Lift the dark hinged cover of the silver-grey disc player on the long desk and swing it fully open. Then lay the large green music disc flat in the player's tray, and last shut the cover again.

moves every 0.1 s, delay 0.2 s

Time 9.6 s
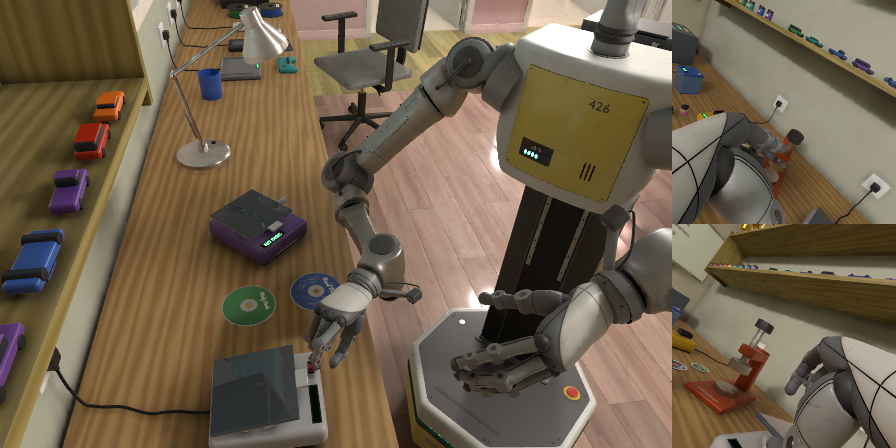C539 R498684379465573441450432446028t514520625i517580625m507547579r489544570e512674509 L545624351421547539542496590104t509510633i525388635m507387635r489387631e661656345

R490511497499502499500t500499498i500502500m500501501r500501501
R493507500
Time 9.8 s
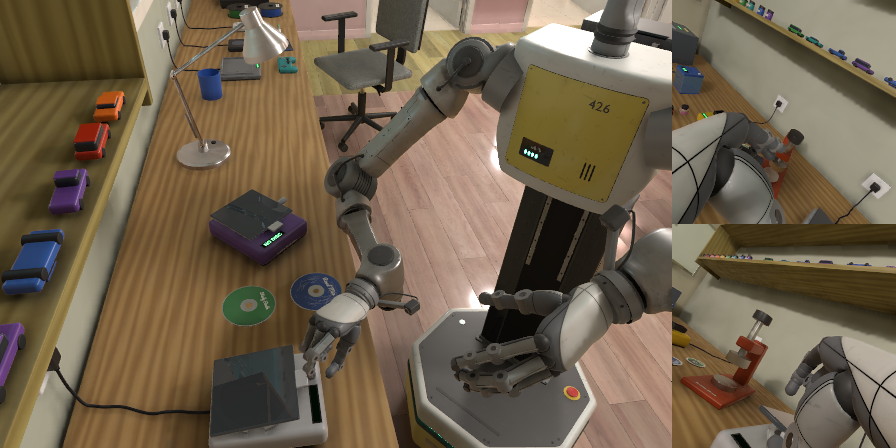C539 R496688376464573442447433448029t514519625i517581624m507546580r489543571e514675506 L545624351421547539542496590104t509510633i525388635m507387635r489387631e662656346

R496503501m500500502
hold
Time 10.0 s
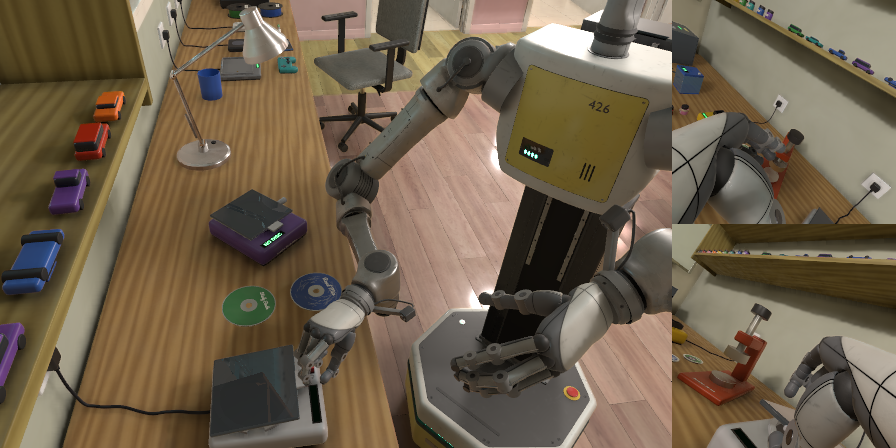C539 R493690376464573442446433449026t515521623i517579624m507547579r489543570e515676505 L545624351421547539542496590104t509510633i525388635m507387635r489387631e662656345

hold
hold
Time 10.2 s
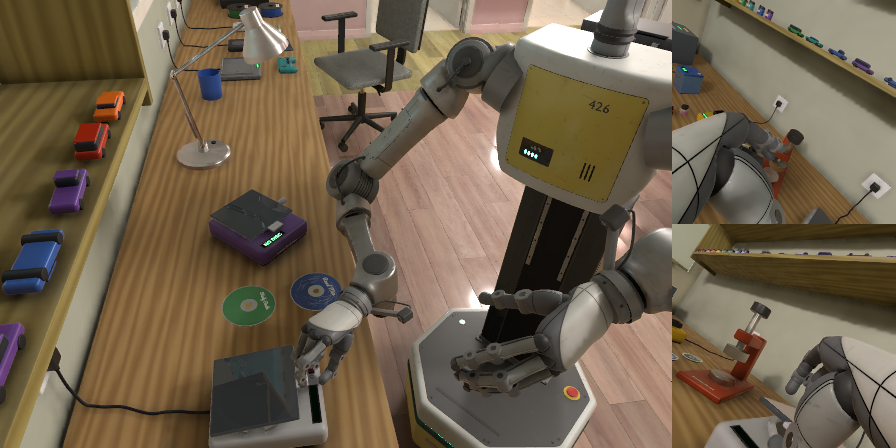C539 R493691376464573442446433449031t514518623i517583624m507547580r489544572e515676505 L545624351421547539543496590104t509510633i525388635m507387635r489387631e662656345

hold
hold
R500498502
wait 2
